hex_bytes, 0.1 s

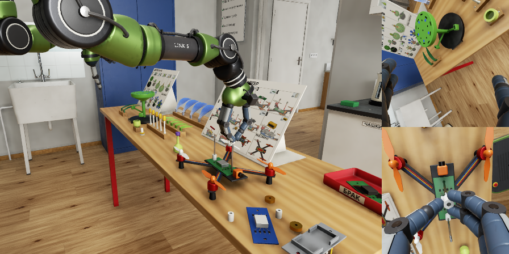R 120 223 691, -6 100 -3, -91 -6 -41, 3, tips 0 -10 146, 12 11 147, -12 9 147. L -390 83 1196, 21 70 68, -21 72 -66, 126, tips 0 75 145, 12 -74 147, -12 -74 147. Base. Camera 1148, 0 27 96, 100 1 0

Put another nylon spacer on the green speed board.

8047FA8177EB806800FD7800800800800800800800800800800800800800800800000800800800800800800800800800800800800
